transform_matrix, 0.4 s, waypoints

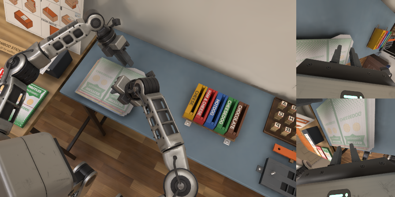R 478 109 92, -12 59 -80, 14 -79 -60, 26. L 603 170 95, 9 -54 -83, 14 -82 55, 26. Base. Camera 254 -224 906, 32 26 -91, 63 -77 0
right matrix: 0.983 0.137 -0.122 0.478 0.183 -0.788 0.587 0.109 -0.016 -0.600 -0.800 0.092; gripper: 0.026
left matrix: 0.986 0.138 0.093 0.603 0.166 -0.823 -0.543 0.170 0.001 0.551 -0.834 0.095; gripper: 0.026
base: 0.000 0.000 0.000

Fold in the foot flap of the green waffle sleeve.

right matrix: 0.978 0.154 -0.142 0.493 0.210 -0.727 0.653 0.115 -0.003 -0.669 -0.744 0.052
left matrix: 0.979 0.153 0.133 0.631 0.203 -0.733 -0.649 0.183 -0.002 0.663 -0.749 0.051
base: 0.000 0.000 -0.001
